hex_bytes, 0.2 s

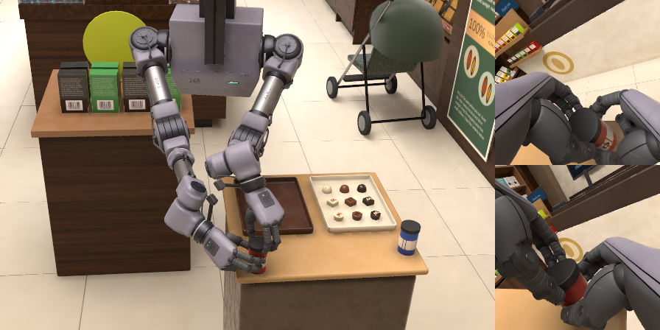R 63 1050 1352, 88 44 17, 18 0 -98, 39, tips 15 17 124, 23 70 125, 5 70 125, -12 43 55, -28 40 50. L 69 1009 1357, -1 100 1, -61 -1 79, 44, tips 16 -14 124, 23 -75 125, 5 -71 125, -12 -43 56, -28 -39 51. Base. Camera 1963, 2 50 87, 100 -4 0

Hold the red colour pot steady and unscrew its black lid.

800800800800800800C0B8008008008008008008008008008008008008008008007F58167FB805817366B38800800800800800800800800800800800800800800800800800800
